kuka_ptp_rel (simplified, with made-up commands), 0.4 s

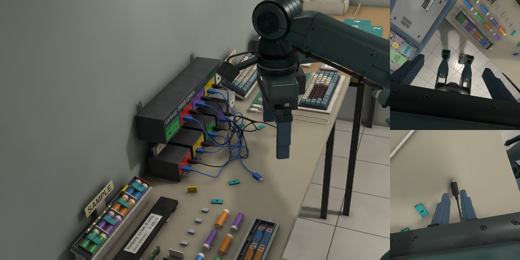R joints 62 92 -79 64 114 -90 117, 285 -623 53, -9 36 -93, -52 78 35, 20. L joints 148 10 -126 59 -32 105 -142, 454 102 466, 0 0 -100, 0 -100 0, 110. Torso joints 328. Base. Camera 602 806 915, -1 -85 -52, -100 6 -7

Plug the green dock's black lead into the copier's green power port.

R: PTP_REL {A1 -2.87, A2 -2.42, A3 -2.06, A4 -4.91, A5 5.79, A6 0.17, A7 -9.05}
